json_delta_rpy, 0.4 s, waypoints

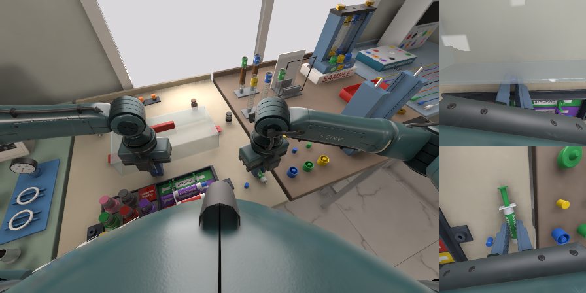R 364 -111 869, 3 -6 -100, 43 -90 7, 15. L 361 179 867, -1 1 -100, 10 -100 -1, 11. Base. Head 0 52. Camera 104 0 1312, 62 0 -79, 0 -100 0

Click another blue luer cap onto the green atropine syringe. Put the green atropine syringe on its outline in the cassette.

{"right": {"position": {"x": 13.0, "y": -0.6, "z": 92.3}, "rotation": {"roll": 2.3, "pitch": 7.5, "yaw": -13.2}, "grip": 0.00}, "left": {"position": {"x": 9.9, "y": -33.2, "z": 89.7}, "rotation": {"roll": 4.4, "pitch": -8.2, "yaw": -23.2}, "grip": 0.00}, "head": {"pan": 0.0, "tilt": -0.1}}
